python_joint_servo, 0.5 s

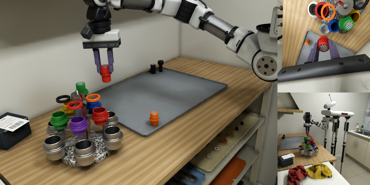R joints 6 113 -81 85 -67 100 -45, 649 342 265, -1 -1 -100, 80 60 -1, 28. Torso joints 669. Base. Camera 9 853 541, 63 -65 -41, -73 -68 -5
arm.servo_j([0.110, 1.966, -1.418, 1.483, -1.177, 1.753, -0.777])
arm.gripper.move(0.028)
torso.move(0.669)
base.move(0.000, 0.000, 0.000)

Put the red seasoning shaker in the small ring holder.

arm.servo_j([-0.239, 1.982, -1.503, 1.118, -1.214, 1.802, -0.803])
arm.gripper.move(0.017)
